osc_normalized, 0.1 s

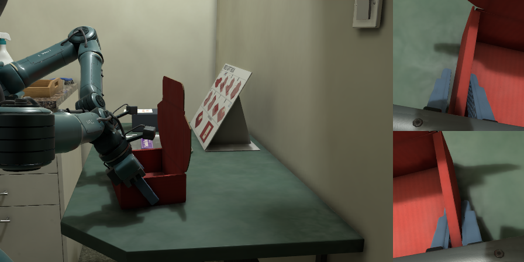R 486 -95 822, 55 10 -83, 18 -98 0, 9. L 453 128 825, 57 10 -82, 17 -99 0, 22. Base. Camera 467 -985 1185, 13 96 -23, 99 -13 1

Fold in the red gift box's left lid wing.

[0.000, 0.000, 0.046, 0.000, 0.000, 0.000, 0.88, 0.008, 0.001, 0.026, -0.005, 0.009, 0.007, 0.58, 0.000, 0.000, 0.000]
